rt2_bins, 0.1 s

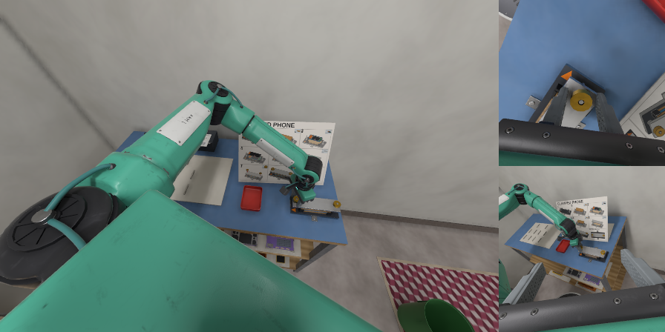R 379 -406 1373, 44 78 -45, 81 -56 -18, 110. L 523 37 918, 2 1 -100, 68 73 2, 40. Base. Head 30 50. Camera 121 36 1558, 55 32 -77, 50 -87 0

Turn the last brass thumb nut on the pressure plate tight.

0 128 128 128 128 128 128 0 128 128 128 127 128 159 162 128 128 128 128 128
